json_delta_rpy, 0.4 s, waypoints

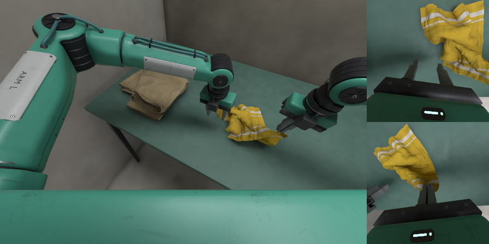R 377 -318 951, 12 8 -99, -50 -86 -13, 2. L 480 -131 889, 4 -14 -99, -51 -86 10, 51. Base. Head 0 55. Camera 124 -1 1347, 57 0 -82, 0 -100 0

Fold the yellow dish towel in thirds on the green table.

{"right": {"position": {"x": -11.0, "y": -22.4, "z": -30.4}, "rotation": {"roll": 4.2, "pitch": -0.7, "yaw": 0.5}, "grip": 0.00}, "left": {"position": {"x": -28.6, "y": -30.4, "z": -11.1}, "rotation": {"roll": 3.9, "pitch": 0.1, "yaw": -0.1}, "grip": 0.44}, "base": {"forward": -0.1, "left": 0.0, "turn_left": 0.0}, "head": {"pan": 0.0, "tilt": 0.1}}
